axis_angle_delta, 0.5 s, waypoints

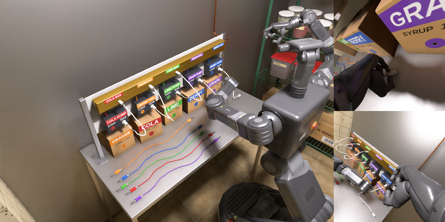R 342 -311 458, 21 42 -88, 78 47 41, 18, tips 17 24 106, 17 70 108, 6 44 74, -10 40 66, -21 39 59. L 518 -73 14, -1 1 -100, -73 -69 0, 3, tips 18 -34 106, 18 -58 108, 6 -45 63, -10 -43 56, -22 -42 51. Base. Camera -332 967 1103, 61 -46 -64, -65 -76 -6

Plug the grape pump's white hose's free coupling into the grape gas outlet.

right position: -0.1 0.1 0.0; gripper: 1.8; thumb: 0.0 0.0 0.0; index: 0.0 0.1 -0.1; middle: 0.0 0.0 0.0; ring: 0.0 0.0 0.0; little: 0.0 0.0 -0.1
left position: -0.5 0.1 -1.3; rotation: -0.67 -0.51 -0.54 13.1; gripper: 0.0; thumb: 0.1 -1.2 -0.6; index: 0.3 1.3 -0.7; middle: 0.0 0.0 0.0; ring: 0.0 0.0 0.1; little: 0.0 0.0 0.0
base: 0.0 0.1 0.0
